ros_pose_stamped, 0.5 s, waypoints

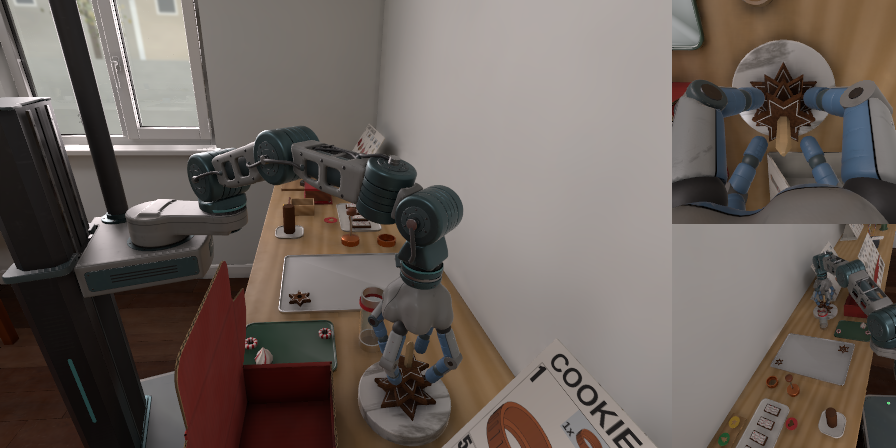R 462 -534 101, 0 0 -100, 49 -87 0, 63, tips 0 -41 157, 41 0 158, 0 41 157, -41 0 158. Base. Camera 190 -887 540, 33 85 -42, 94 -35 2
pose: {position: {x: 0.4617, y: -0.5341, z: 0.1006}, orientation: {x: 0.968, y: 0.251, z: 0.000, w: 0.001}}
gripper: {position: 0.0634}
thumb: {thumb_x: 0.0000, thumb_y: -0.0412, thumb_z: 0.1572}
index: {index_x: 0.0414, index_y: 0.0000, index_z: 0.1577}
middle: {middle_x: 0.0000, middle_y: 0.0412, middle_z: 0.1575}
ring: {ring_x: -0.0413, ring_y: 0.0000, ring_z: 0.1575}
base: {forward: 0.0000, left: 0.0000, turn_left: 0.000}

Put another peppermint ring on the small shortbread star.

pose: {position: {x: 0.4591, y: -0.5086, z: 0.1715}, orientation: {x: 0.966, y: 0.257, z: 0.012, w: 0.027}}
gripper: {position: 0.0349}
thumb: {thumb_x: 0.0000, thumb_y: -0.0285, thumb_z: 0.1563}
index: {index_x: 0.0250, index_y: 0.0000, index_z: 0.1562}
middle: {middle_x: 0.0000, middle_y: 0.0262, middle_z: 0.1559}
ring: {ring_x: -0.0258, ring_y: 0.0000, ring_z: 0.1560}
